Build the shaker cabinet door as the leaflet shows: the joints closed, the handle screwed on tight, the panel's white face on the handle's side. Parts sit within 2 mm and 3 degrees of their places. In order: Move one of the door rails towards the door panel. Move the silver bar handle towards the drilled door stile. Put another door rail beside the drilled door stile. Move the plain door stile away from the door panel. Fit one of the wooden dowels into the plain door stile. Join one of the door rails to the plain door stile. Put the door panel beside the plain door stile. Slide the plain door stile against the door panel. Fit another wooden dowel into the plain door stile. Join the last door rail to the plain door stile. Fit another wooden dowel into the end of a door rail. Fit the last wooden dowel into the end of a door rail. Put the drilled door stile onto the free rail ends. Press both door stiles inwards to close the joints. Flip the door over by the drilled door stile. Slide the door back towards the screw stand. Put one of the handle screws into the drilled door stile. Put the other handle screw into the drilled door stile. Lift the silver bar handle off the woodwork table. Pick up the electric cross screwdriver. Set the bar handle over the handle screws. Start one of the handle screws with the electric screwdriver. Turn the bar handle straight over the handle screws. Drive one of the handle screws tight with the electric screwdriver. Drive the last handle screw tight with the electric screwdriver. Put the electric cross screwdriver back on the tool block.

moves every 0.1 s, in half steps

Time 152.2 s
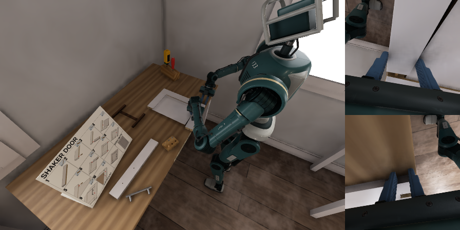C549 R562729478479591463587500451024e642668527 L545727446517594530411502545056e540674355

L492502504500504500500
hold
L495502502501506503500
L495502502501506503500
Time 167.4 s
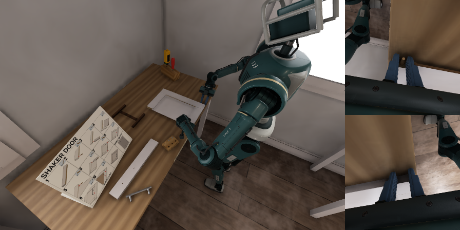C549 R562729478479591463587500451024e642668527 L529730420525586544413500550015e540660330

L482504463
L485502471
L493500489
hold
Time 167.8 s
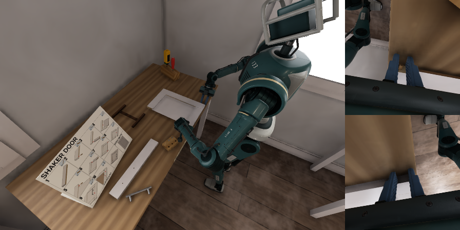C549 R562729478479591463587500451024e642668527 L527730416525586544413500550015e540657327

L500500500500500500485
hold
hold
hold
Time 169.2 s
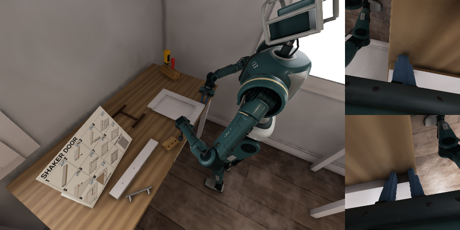C549 R562730478480592465587500451024e641669527 L528730417524587542413500550000e540658328

R486498474 L515500527
R485496471 L519500529
R484494468 L519500530
R483494466 L520500531
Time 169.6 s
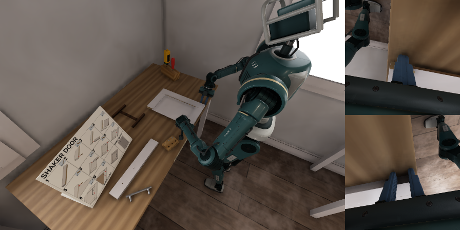C549 R562730478481592467587500450024e640669526 L528730418523588541413500550000e540659329

R482494463 L522500534
R481494461 L523500534
R479494458 L525502535
hold
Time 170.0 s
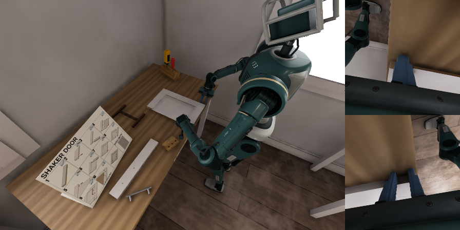C549 R561730478482593468587500450024e639669526 L528730418523589540413500549000e540659329

hold
R490494475 L512502513
R498494489 L499502491508502495524
R503494499 L494500483
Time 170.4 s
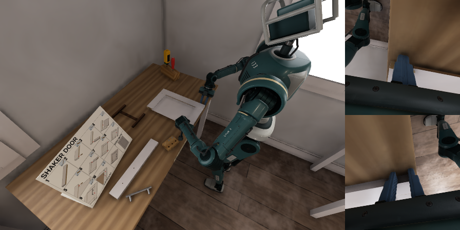C549 R561729477480591464587500451024e640669526 L527730417525587542413500550003e540658328

R507498511 L492500480
L492500486
R503500503
hold
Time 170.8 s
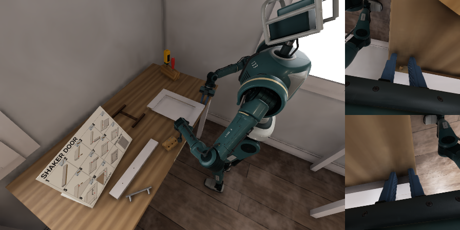C549 R562729478479591463587500451024e642668527 L526730415525587543413500550024e540657326

hold
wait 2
R491472495 L495468492500500500497
R480446486 L488438481500504504497
R450454462 L480446469493518525500
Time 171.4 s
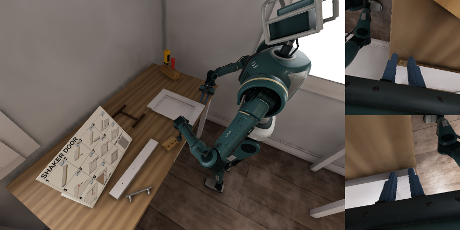C549 R560724477479591463587500451024e640667528 L525724413524587543414499551021e540653324

R424482440 L473474464485532546500
R409494430 L463488461483540558500
R408494427 L460492457482544559500
R411494429 L462492458482542559500
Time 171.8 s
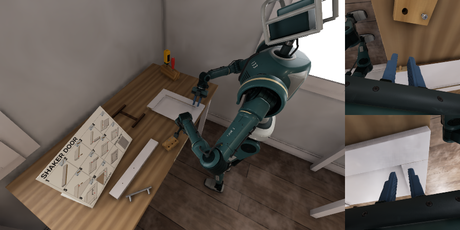C549 R543721464479591463587500451024e621672518 L518720405499596529436477573021e539647319

R415498430 L462490458481542561500
R434508448 L460490457481542561500
R459520468 L462488460482542559500
R481528487 L461486462481542561500
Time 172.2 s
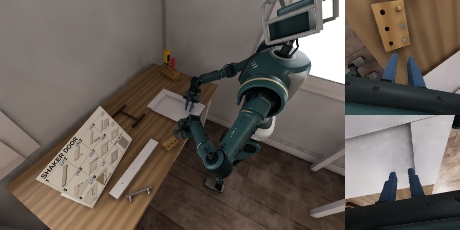C549 R529723452480591463587500451024e607673507 L510718396465591523474468591021e542641314

R496530494 L461484462481540561500
R515520493 L461484462481540561500
R531508486 L462482464481542561500
R540500485 L464482465482542559500
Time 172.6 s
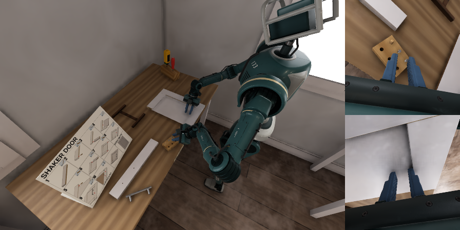C549 R531727450479591463587500451023e609675506 L502714388436572527516478596021e545636309

R543500482 L467480468483540558500
R541500481 L477484476487532546500
R541500481 L485488484490522533500
R541502481 L492494493496510516500
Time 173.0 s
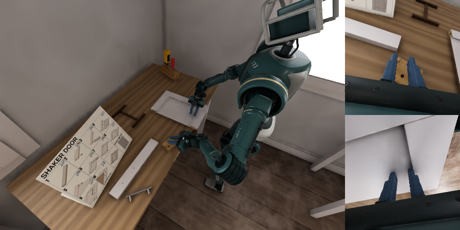C549 R540726446479591463587500451023e614677508 L497711383423552538543498590021e548633307

R540502483 L498498499498504506500
R542502484
R541502481
R542502479
